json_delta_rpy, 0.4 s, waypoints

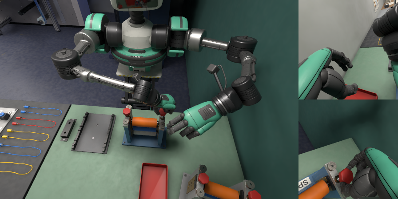R 376 145 272, 1 0 -100, -47 88 0, 18, tips 14 24 124, 15 68 125, 7 45 62, -10 43 56, -22 42 51. L 524 181 404, -5 -41 -91, -59 75 -30, 38, tips 15 -20 125, 24 -73 125, 6 -74 125, -10 -40 66, -22 -39 60. Base. Camera 775 98 849, -62 -3 -78, -6 100 1

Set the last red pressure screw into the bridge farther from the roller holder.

{"right": {"position": {"x": 0.0, "y": 0.2, "z": -10.0}, "grip": 0.03, "thumb": {"thumb_x": 1.6, "thumb_y": 12.3, "thumb_z": -2.4}, "index": {"index_x": 1.7, "index_y": -11.9, "index_z": -2.9}, "middle": {"middle_x": 0.0, "middle_y": 0.0, "middle_z": -0.1}, "ring": {"ring_x": -0.2, "ring_y": -0.2, "ring_z": 0.2}, "little": {"little_x": 0.5, "little_y": -0.4, "little_z": 0.4}}, "left": {"position": {"x": -0.1, "y": -0.2, "z": 0.1}, "thumb": {"thumb_x": 0.2, "thumb_y": 0.0, "thumb_z": 0.0}, "index": {"index_x": -0.1, "index_y": -0.6, "index_z": 0.0}, "middle": {"middle_x": 0.0, "middle_y": 0.1, "middle_z": 0.0}, "ring": {"ring_x": 0.0, "ring_y": 0.0, "ring_z": 0.1}, "little": {"little_x": 0.2, "little_y": 0.2, "little_z": 0.1}}, "base": {"forward": 0.0, "left": -0.2, "turn_left": 0.0}}
